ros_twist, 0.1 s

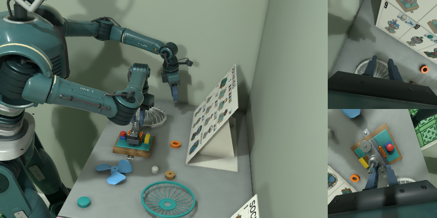R 411 114 94, 0 -1 -100, -84 55 -1, 24. L 586 308 112, 21 1 -98, 3 -100 0, 32. Base. Camera 273 -1269 882, 15 87 -46, 99 -13 8

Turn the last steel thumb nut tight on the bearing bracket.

right_twist: {linear: {x: 0.000, y: 0.000, z: 0.000}, angular: {x: 0.01, y: -0.03, z: -1.39}}
right_gripper: {position: 0.039}
left_twist: {linear: {x: 0.000, y: 0.000, z: 0.000}, angular: {x: 0.00, y: 0.00, z: 0.00}}
left_gripper: {position: 0.032}
cmd_vel: {linear: {x: 0.000, y: 0.000}, angular: {z: 0.00}}
